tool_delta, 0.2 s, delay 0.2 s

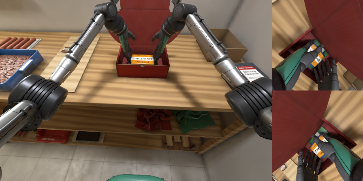R 32 303 538, -89 39 23, 44 86 26, 48, tips 69 88 87, 34 146 93, 6 156 99, -23 147 95, -49 123 83. L 33 301 536, 91 39 13, 41 -85 -32, 49, tips 69 -88 86, 34 -146 93, 5 -158 96, -23 -149 89, -49 -123 83. Base. Head 3 43. Camera 1288, 0 77 64, 100 1 0

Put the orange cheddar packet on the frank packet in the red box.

R496511500483494496497t500500500i500500501m500495506r503486513l499500499 L494488500517493503491t499500501m496518518r500501503l500500499 B500500500
